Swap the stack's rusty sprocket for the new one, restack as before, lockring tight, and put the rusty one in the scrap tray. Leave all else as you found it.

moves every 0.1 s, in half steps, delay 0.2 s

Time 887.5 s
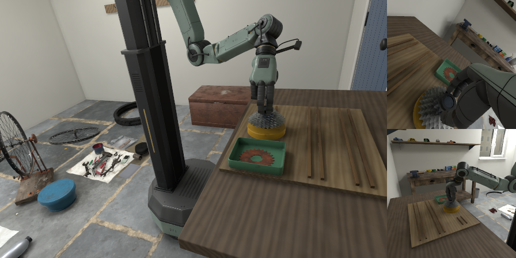C529 R550587431499600501466500406046t519523649i531588650m508588650r487552567e499554520

R503498500499432498500r500499503
R507498499497434497500
R513498500499434496500
R517498501500434497500
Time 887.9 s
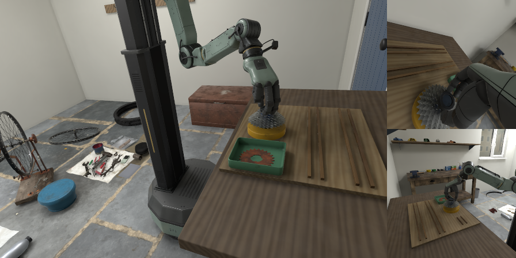C529 R548587431498600501520501402046t519523649i531589650m506587650r487550570e490557525

R517498504500432497500i500497499m503502500
R513498510502432496500i500494499m503501500
R509498514503428497500i500490499
R507498515502426499500i501487499m504499500
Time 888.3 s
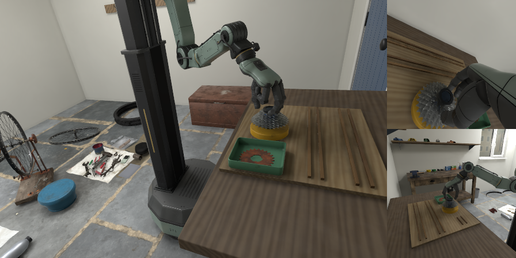C529 R548587429499600499563500422050t519523649i530595651m505589650r487551570e488557522

R503498513502424499500i501484499
R499498514504420499500i501481498m504499499
R495500512506416500500i501478497m502499499
R492500512504412502500i501476497m499499500
